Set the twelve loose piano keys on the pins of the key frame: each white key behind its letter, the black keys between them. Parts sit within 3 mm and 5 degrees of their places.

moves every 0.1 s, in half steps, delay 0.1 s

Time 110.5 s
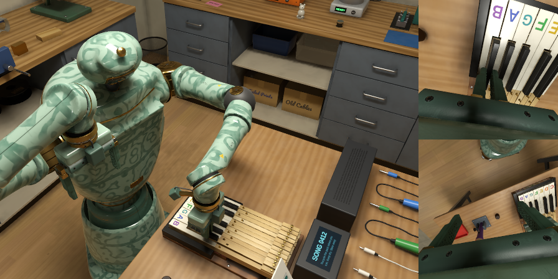C541 R438651387500600499566501575110e385629349 L502711389500600500551500586009e526647456

L500508500
hold
hold
hold
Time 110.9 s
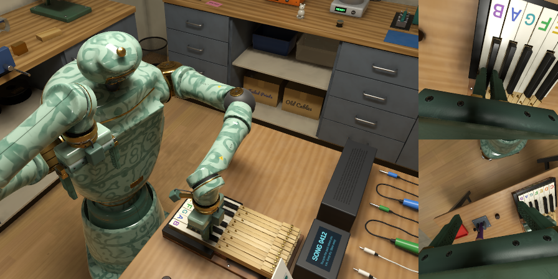C541 R438651387500600499566501575110e385629349 L502712389501600500552500586009e527648456

L499500502499500502510
L499500502499500502505
hold
hold
hold
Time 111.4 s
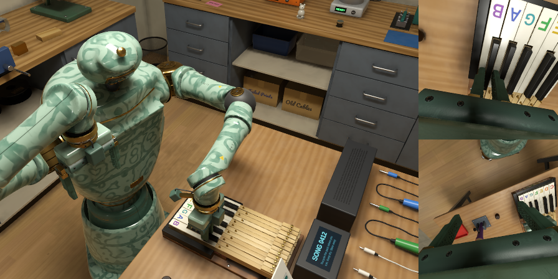C541 R438651387500600499566501575110e385629349 L502713389500600500552500586014e527649457

hold
L499476502
L499452508
L500432532
L504426560500498500540
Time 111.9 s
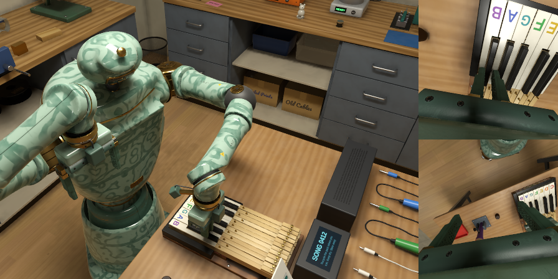C541 R438652387500600499566501575110e385629349 L502708389500600500552500586014e527646457

L507428578500498500540
L507436589502500501540
L504440595502500501516
L506442596
